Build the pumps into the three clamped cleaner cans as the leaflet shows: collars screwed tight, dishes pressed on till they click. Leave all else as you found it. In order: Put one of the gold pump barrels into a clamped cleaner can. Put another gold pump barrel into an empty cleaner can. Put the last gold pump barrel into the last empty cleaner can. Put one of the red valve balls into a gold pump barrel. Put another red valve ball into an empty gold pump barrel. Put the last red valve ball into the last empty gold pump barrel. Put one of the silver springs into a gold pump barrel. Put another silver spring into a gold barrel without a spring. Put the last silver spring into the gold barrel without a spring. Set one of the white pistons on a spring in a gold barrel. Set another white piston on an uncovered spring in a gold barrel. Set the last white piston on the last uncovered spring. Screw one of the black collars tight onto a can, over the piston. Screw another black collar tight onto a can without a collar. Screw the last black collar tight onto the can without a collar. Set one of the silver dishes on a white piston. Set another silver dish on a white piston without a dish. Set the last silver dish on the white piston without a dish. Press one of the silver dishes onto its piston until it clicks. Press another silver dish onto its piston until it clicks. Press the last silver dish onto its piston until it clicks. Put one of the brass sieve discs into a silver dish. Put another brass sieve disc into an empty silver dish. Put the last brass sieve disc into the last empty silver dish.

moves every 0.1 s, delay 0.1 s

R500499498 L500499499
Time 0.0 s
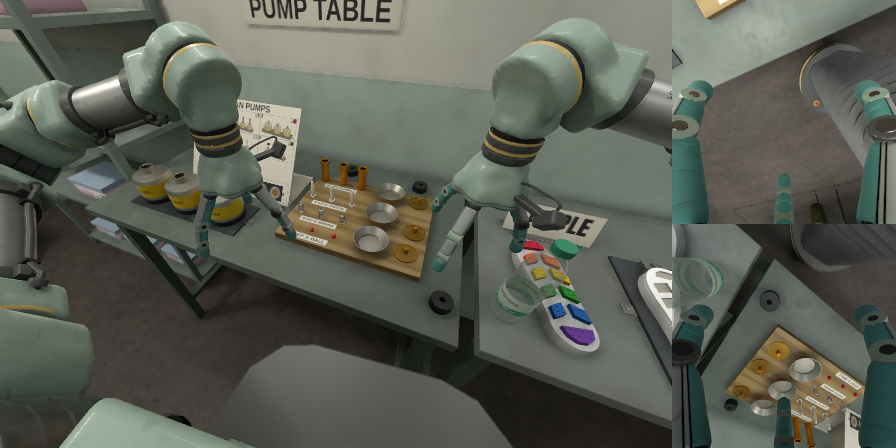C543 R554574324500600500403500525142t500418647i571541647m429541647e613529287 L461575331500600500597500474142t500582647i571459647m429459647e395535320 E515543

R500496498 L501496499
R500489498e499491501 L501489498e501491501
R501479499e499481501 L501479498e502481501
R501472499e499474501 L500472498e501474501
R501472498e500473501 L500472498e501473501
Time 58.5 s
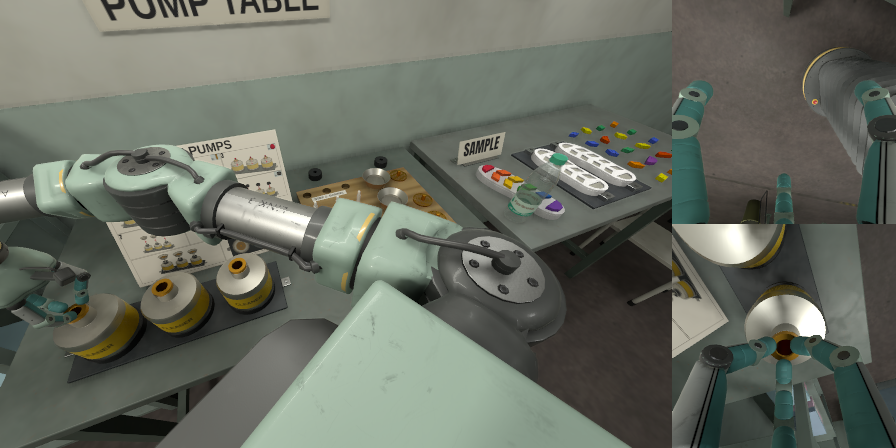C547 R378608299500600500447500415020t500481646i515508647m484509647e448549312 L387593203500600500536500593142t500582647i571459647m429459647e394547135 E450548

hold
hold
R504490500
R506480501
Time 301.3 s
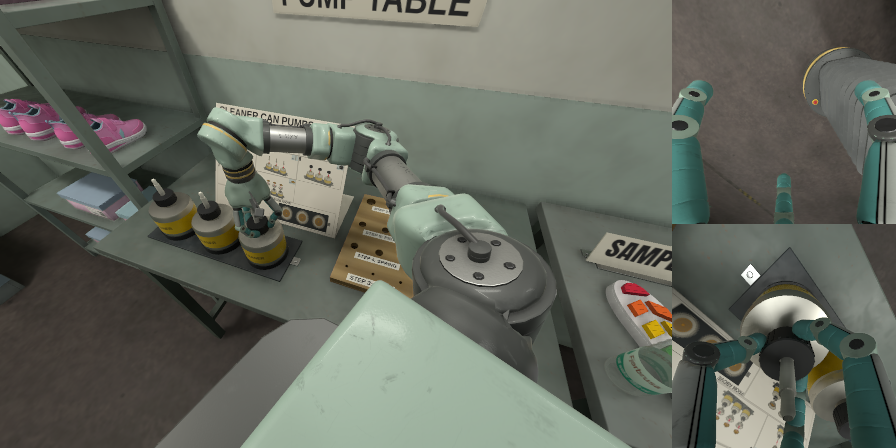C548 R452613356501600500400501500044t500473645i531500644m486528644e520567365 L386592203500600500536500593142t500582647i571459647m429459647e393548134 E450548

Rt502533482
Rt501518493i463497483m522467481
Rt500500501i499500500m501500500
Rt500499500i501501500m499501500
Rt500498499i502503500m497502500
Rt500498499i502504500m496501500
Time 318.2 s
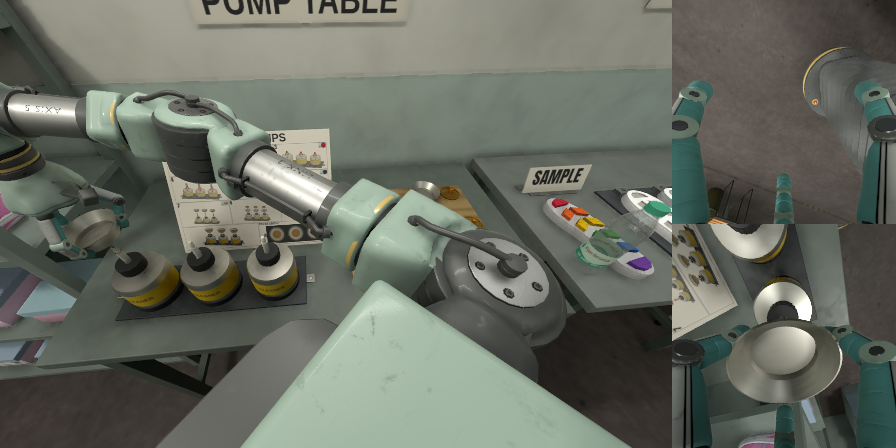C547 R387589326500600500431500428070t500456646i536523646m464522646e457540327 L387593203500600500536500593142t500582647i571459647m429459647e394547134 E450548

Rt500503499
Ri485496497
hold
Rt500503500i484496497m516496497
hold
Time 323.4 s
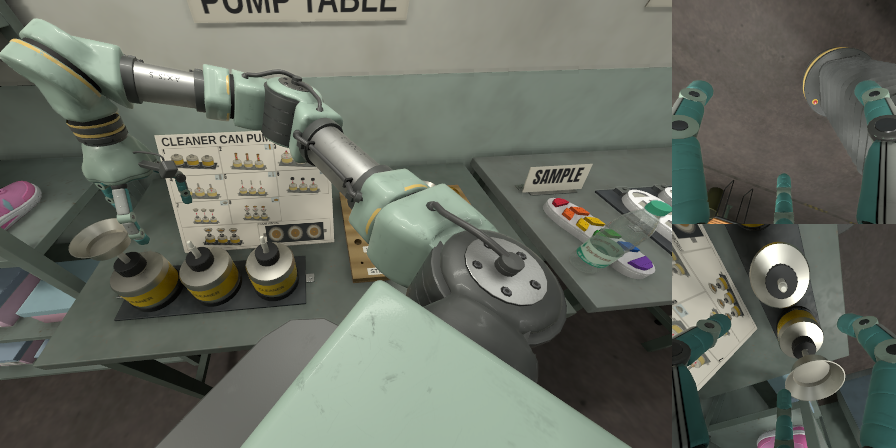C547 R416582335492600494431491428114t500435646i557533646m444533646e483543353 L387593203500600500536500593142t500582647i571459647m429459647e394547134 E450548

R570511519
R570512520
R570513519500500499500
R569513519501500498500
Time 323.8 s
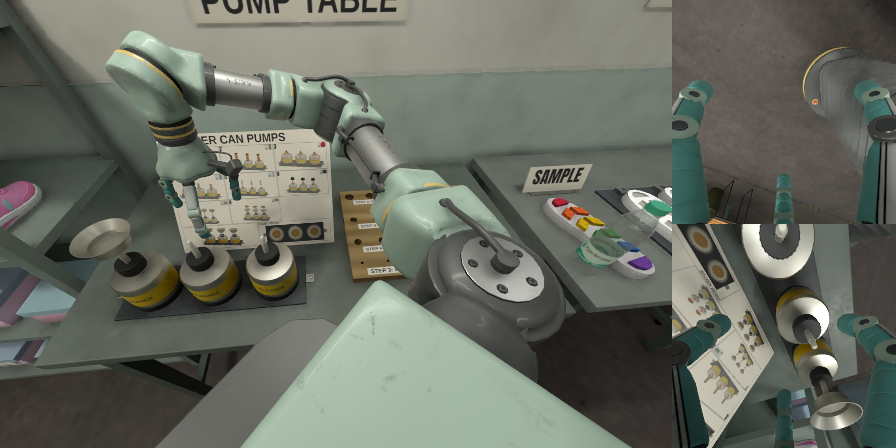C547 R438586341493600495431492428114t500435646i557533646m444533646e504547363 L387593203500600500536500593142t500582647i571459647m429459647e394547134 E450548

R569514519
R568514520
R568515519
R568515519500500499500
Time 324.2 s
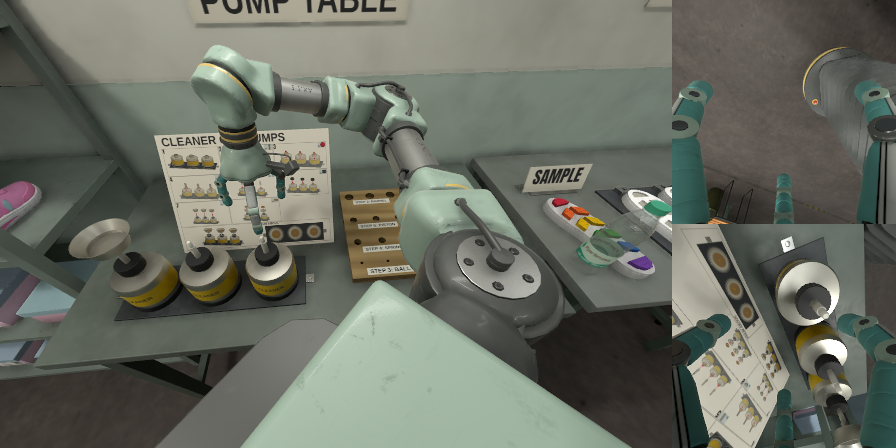C547 R461591348495600496431493428114t500435646i557533646m444533646e526551368 L386593203500600500536500593142t500582647i571459647m429459647e393547134 E450548

R568516519501500499500
R568516519501500499500
R568516519
R568516518501500499500
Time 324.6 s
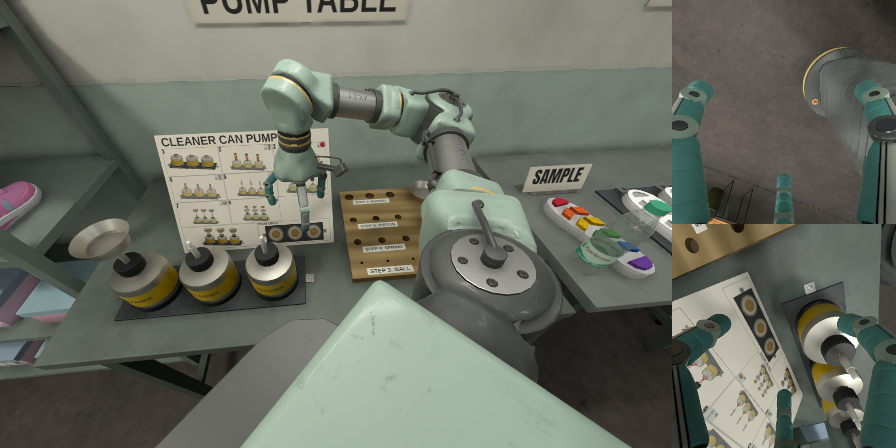C547 R483596354495600496431494428114t500435646i557533646m444533646e551553366 L386593203500600500536500593142t500582647i571459647m429459647e393547134 E450548

R567516519501500498500
R567516518
R567516519
R568516519501500499500
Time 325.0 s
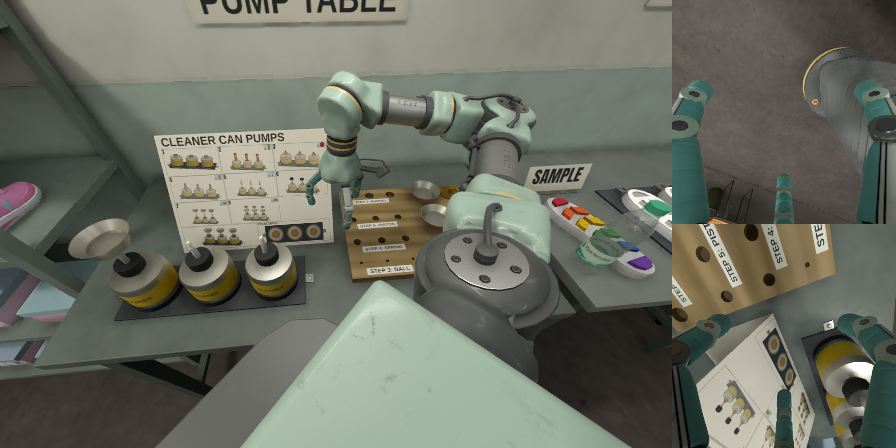C547 R505602361497600497431495428114t500435646i557533646m444533646e574552358 L386593203500600500536500593142t500582647i571459647m429459647e393547134 E450548

R568517519
R568517518501500499500
R567517518501500499500
R567517518501500499500
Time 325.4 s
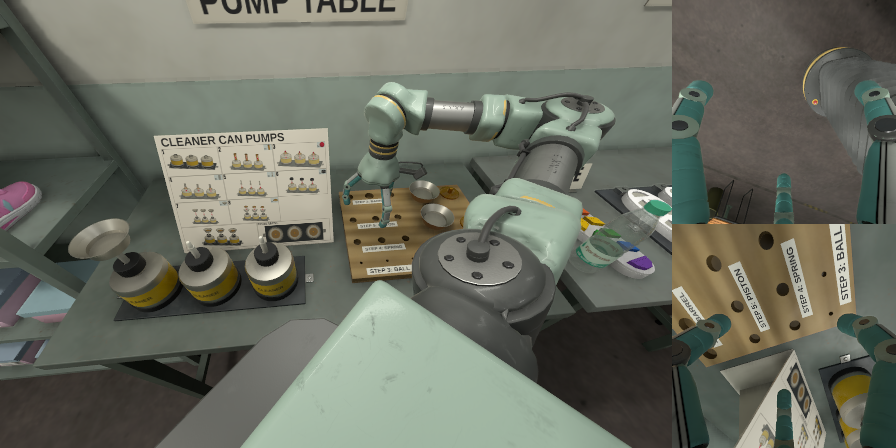C547 R527608368497600497431496428114t500435646i557533646m444533646e592547345 L386593203500600500536500593142t500582647i571459647m429459647e393547134 E450548

R566517518e530488466
R567518518501500499500e525491469
R566518518502500499500
R567519518
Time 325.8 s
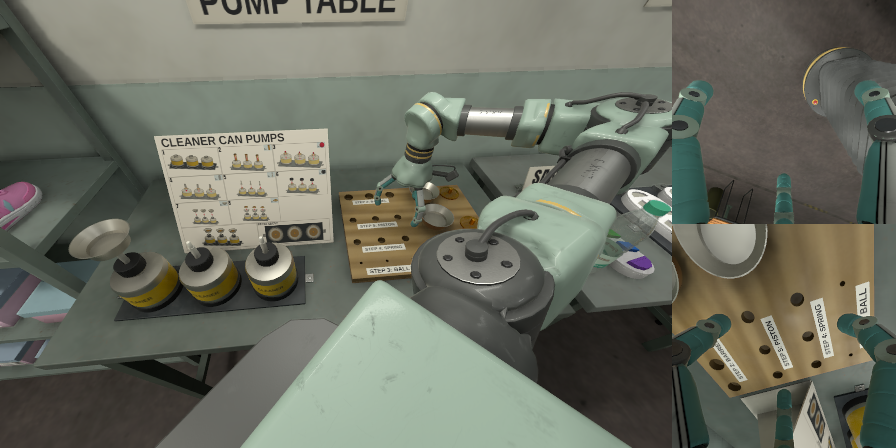C547 R549615374498600498431497428114t500435646i557533646m444533646e603543333 L386593203500600500536500593142t500582647i571459647m429459647e392547134 E450548

R566519518
R563519517501500499500
R552518514
R538515510501500499500e503504496
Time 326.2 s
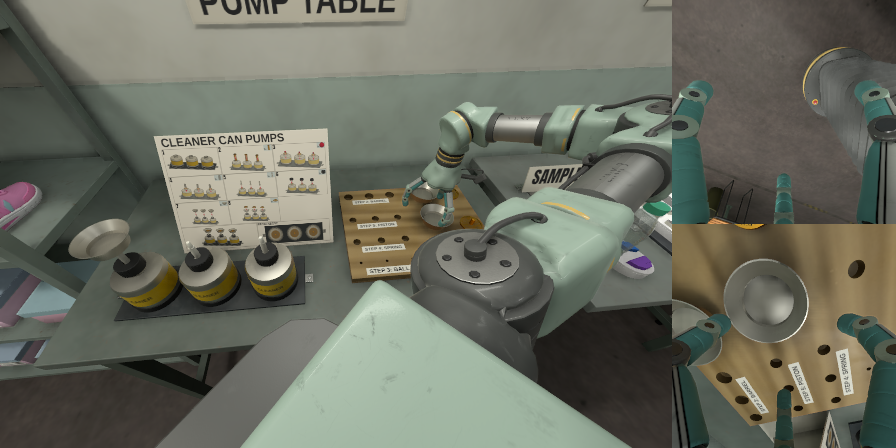C547 R570621380499600499431499428114t500435646i557533646m444533646e608540326 L386593203500600500536500593142t500582647i571459647m429459647e392547134 E450548

R522510506
R510504502
hold
hold
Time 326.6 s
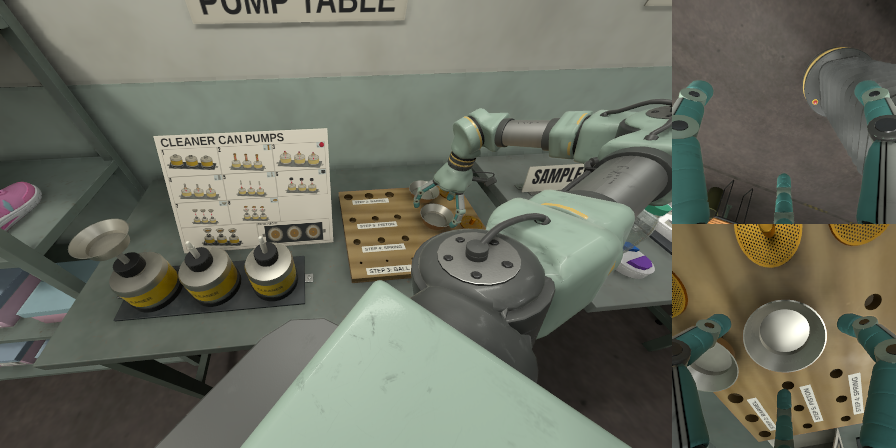C547 R578625383499600500431499428114t500435646i557533646m444533646e609541325 L386593203500600500536500593142t500582647i571459647m429459647e392547134 E450548

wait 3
R499498498
R498498498
hold
hold
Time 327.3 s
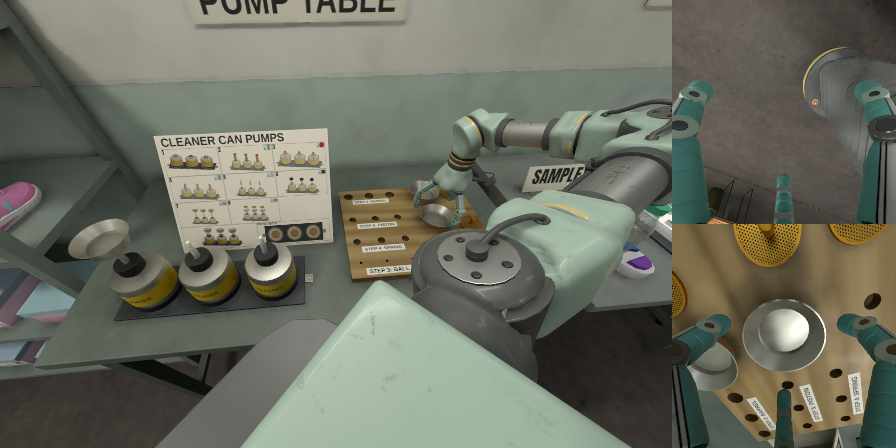C547 R577625382499600500431499428114t500435646i557533646m444533646e609541324 L386593203500600500536500593142t500582647i571459647m429459647e392547134 E450548

hold
hold
R501519499t500506500i495497500m505497500
R502536500500500499500
R502538499i495497500m505497500
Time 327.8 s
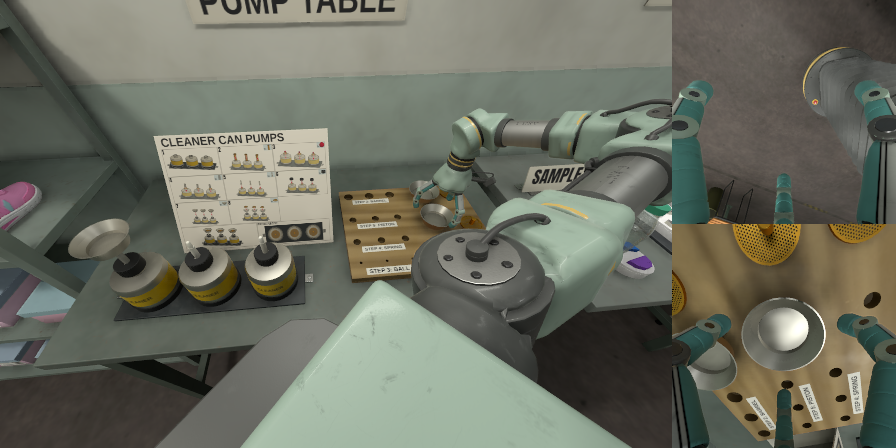C547 R577626382499600500431500428113t500436646i556532646m444532646e609541325 L386593203500600500536500593142t500582647i571459647m429459647e392547135 E450548

R501524499i495497500m505497500
R501510499i495497500m505497500
Rt500501500i495497500m505497500
Rt500503500i495497500m505497500
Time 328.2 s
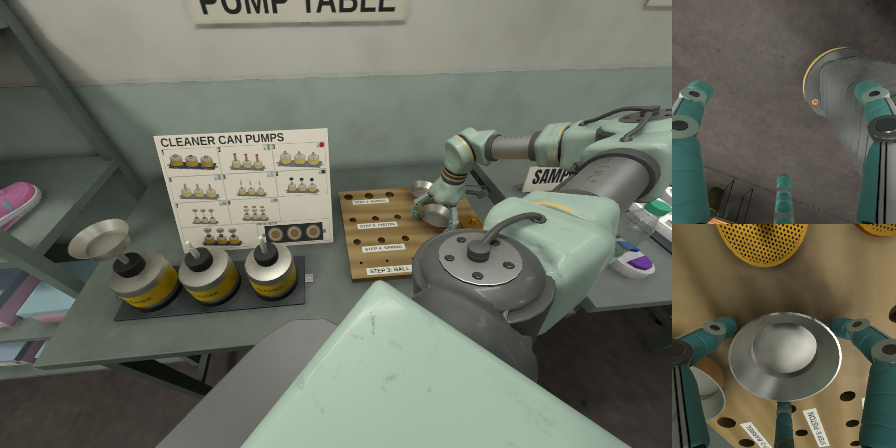C547 R577636382500600500431500428100t500441646i549528646m451529646e607544328 L386593203500600500536500593142t500582647i571459647m429459647e392547134 E450548

Rt500504500i495497500m505497500
Rt500504500i495497500m505497500
Rt500504500i495497500m504497500
Rt500504500i495497500m504497500
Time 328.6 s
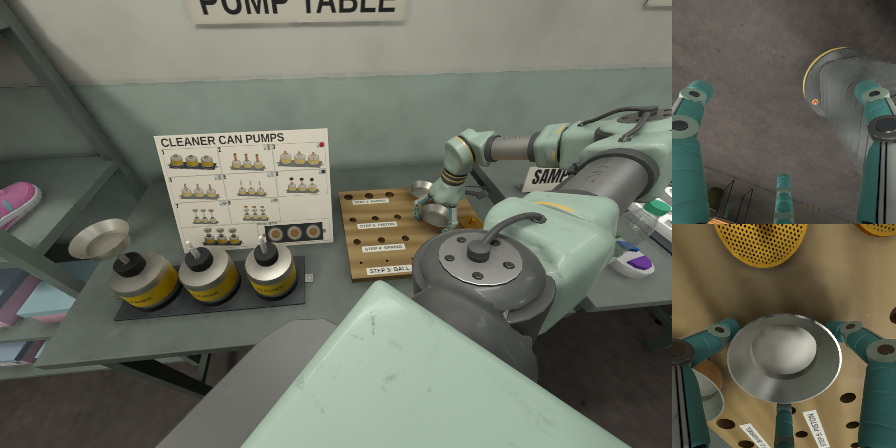C547 R578636383500600500431500428089t500444646i544525646m456525646e607544328 L386593203500600500536500593142t500582647i571459647m429459647e392547135 E450548

Rt500504500i495498500m504497500
Rt500505500i496498500m504498500
Rt500505500i496498500m504498500
Rt500500501i501500500m504498500
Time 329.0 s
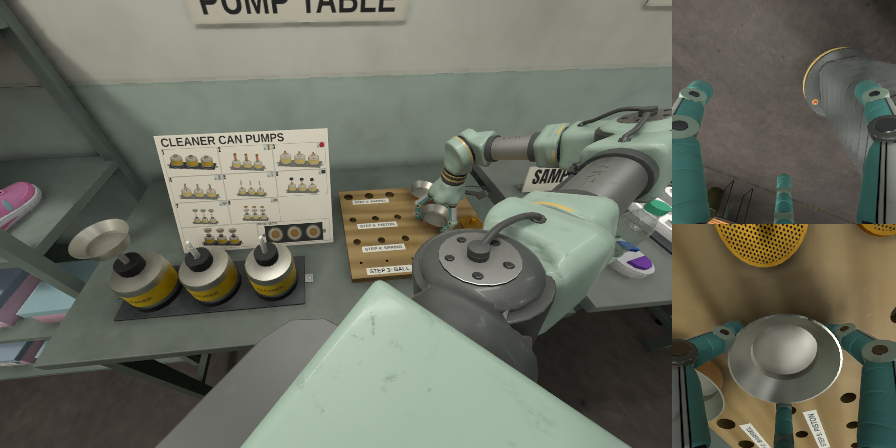C547 R577636383500600500431500428078t500449646i539523646m461522646e607544328 L386593203500600500536500593142t500582647i571459647m429459647e392547134 E450548

Rt500501500i500499500m501500500
Rt500505500i494496500m506497500
Rt500511499i487493498m510494498
Rt500513499i484491497m514491497
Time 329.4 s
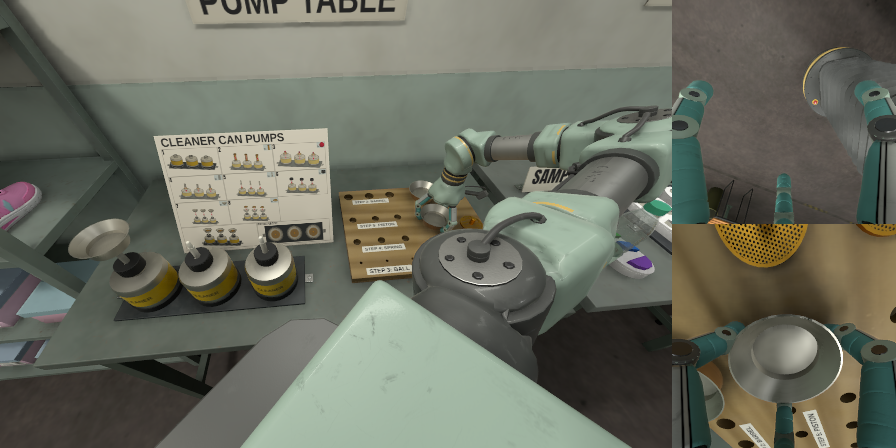C547 R578636383500600500431500428075t500451646i539522646m463522646e607544328 L386593203500600500536500593142t500582647i571459647m429459647e392547134 E450548

R501497499
R501491499m514491497
R499482498t500509499i486490497
R494470496i486491497e504494493
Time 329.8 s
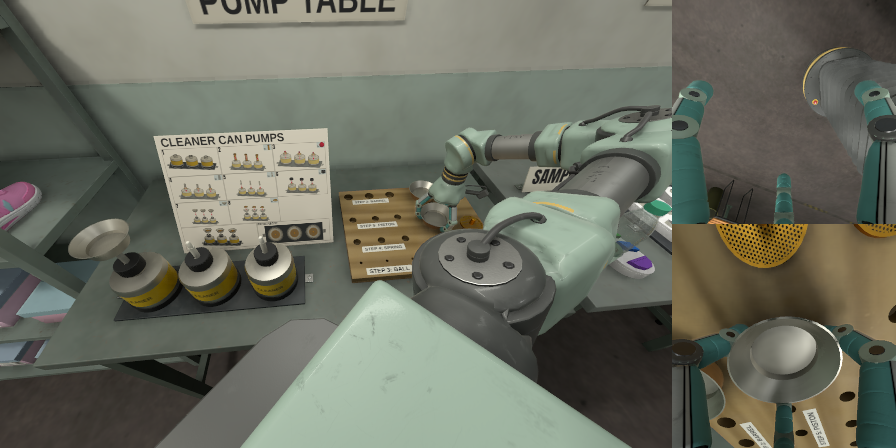C547 R578635382500600500431500428071t500455646i537522646m463521646e607544328 L386593203500600500536500593142t500582647i571459647m429459647e392547134 E450548

R484461493e505492491
R466455487e501492497
R448454482i485493497m515493497e496493505
R433458477e491496513
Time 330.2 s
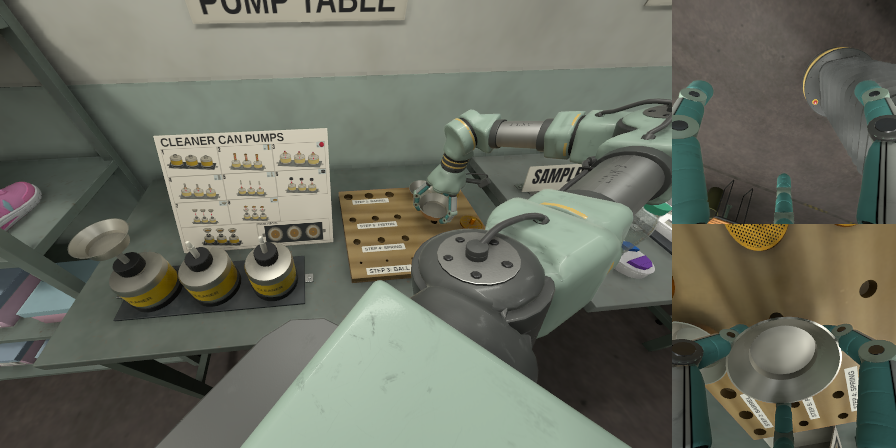C547 R571623380500600500431500428070t500455646i537521646m463521646e609541325 L386593203500600500536500593142t500582647i571459647m429459647e392547134 E450548

R425462474e484502523
R421467472e478508531
R420470471e471512538
R419472471e462517545
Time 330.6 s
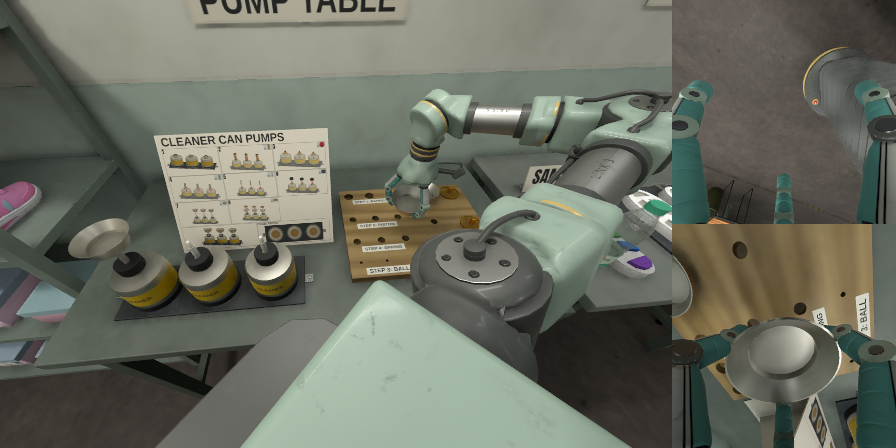C547 R546611372501600500431501428069t500456646i536521646m464520646e605541331 L386593203500600500536500593142t500582647i571459647m429459647e392547135 E450548

R420475471
R419476471i485495497m515495497
R419477471
R418477470
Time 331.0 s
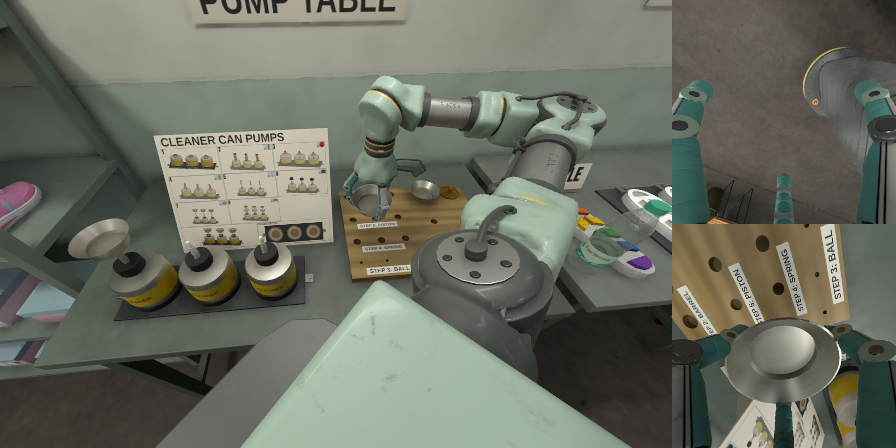C547 R519603363501600500431501428069t500456646i536521646m464521646e590547347 L386593203500600500536500593142t500582647i571459647m429459647e392547134 E450548

R417478470e411516546
R417479470
R417479470
R418480470
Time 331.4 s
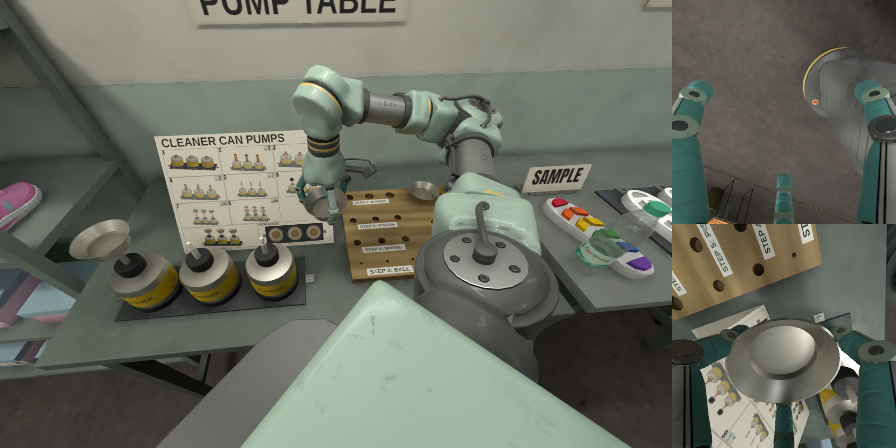C547 R492597353501600500431500428069t500456646i536522646m464521646e563554362 L386594203500600500536500593142t500582647i571459647m429459647e393548134 E450548

R418481470
R418482470
R418483470t500506499i485495497m515496497e406486495
R417484471e411481487 Le499501502
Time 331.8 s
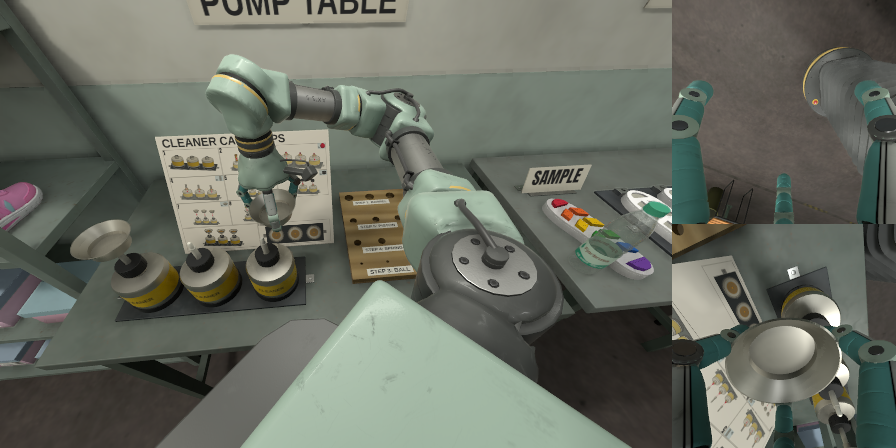C547 R464591344501600500431501428069t500456646i536522646m464521646e530554368 L386594203500600500536500593142t500582647i571459647m429459647e393547134 E450548

R418486471
R421489472
R428494474
R444501480
